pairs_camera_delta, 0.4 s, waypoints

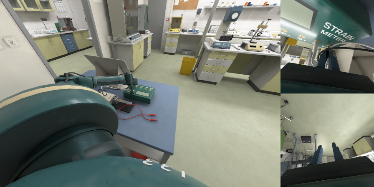R 601 242 95, 62 59 52, -4 -64 77, 32. L -73 -86 794, 1 1 100, -100 -2 1, 11. Base. Head 46 40. Camera 536, 0 -77 -64

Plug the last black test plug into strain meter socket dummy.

R: position x=+0 y=+0 z=+1 | L: position x=+0 y=+5 z=+4 rotation rx=-0.3 ry=+0.0 rz=+0.0 grip=-11 | base forward=+0 left=+0 turn_left=+0.0
